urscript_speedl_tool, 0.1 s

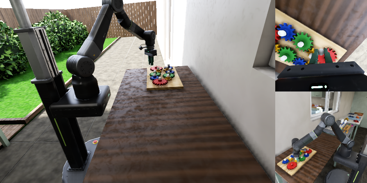R 81 391 1251, 0 100 -1, -52 1 85, 20. Base. Camera 490, -4 46 89, 100 8 0

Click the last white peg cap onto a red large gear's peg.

speedl(in_tool([-0.197, 0.062, 0.027, 0.00, 0.00, 0.00]), a=5)
rq_move(255)
set_base([0.000, 0.000, 0.00])
